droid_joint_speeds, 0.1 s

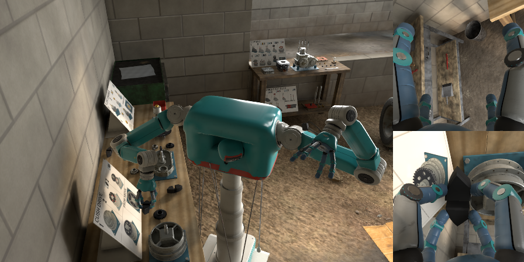R joints 40 55 -36 127 58 -99 -9, 418 -257 178, 30 3 -95, 30 95 13, 42, tips 0 -27 122, 28 0 122, 0 28 122, -28 0 122. L joints 22 77 47 133 -77 100 -71, 319 377 499, 73 -31 -61, -47 -87 -13, 126, tips 0 73 123, 73 0 123, 0 -73 123, -73 0 123. Torso joints 520. Base. Camera 1219 385 1161, -77 -37 -52, -41 91 -3

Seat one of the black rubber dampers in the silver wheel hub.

[0.68, -0.58, -0.27, -0.88, 0.21, -0.24, -0.27, 0.79, 0.000, 0.000, 0.000, 0.000, 0.000, 0.000, 0.000, 0.000, 0.000, 0.000, 0.000, 0.000, 0.00, 0.00, 0.00, 0.00, 0.00, 0.00, 0.00, 0.00, 0.000, 0.000, 0.000, 0.000, 0.000, 0.000, 0.000, 0.000, 0.000, 0.000, 0.000, 0.000, 0.000, 0.000, 0.000, 0.00]
